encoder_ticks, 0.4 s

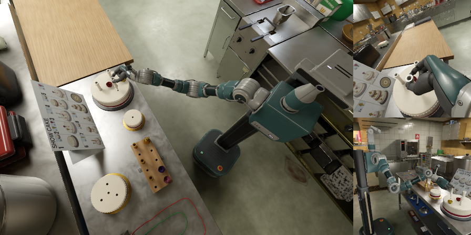R joints -1 44 50 88 0 -62 100, 375 -793 1025, 73 -44 -53, -51 -86 1, 8, tips 15 29 124, 16 60 126, 7 45 62, -10 42 56, -22 42 51. Torso joints 708. Base. Camera 619 -181 1822, -35 -21 -91, -65 75 8
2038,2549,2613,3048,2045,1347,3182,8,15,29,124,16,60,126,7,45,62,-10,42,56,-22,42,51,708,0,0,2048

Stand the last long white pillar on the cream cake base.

2039,2542,2611,3045,2036,1356,3187,0,17,44,120,19,45,121,7,45,62,-11,42,56,-22,42,51,708,0,0,2048
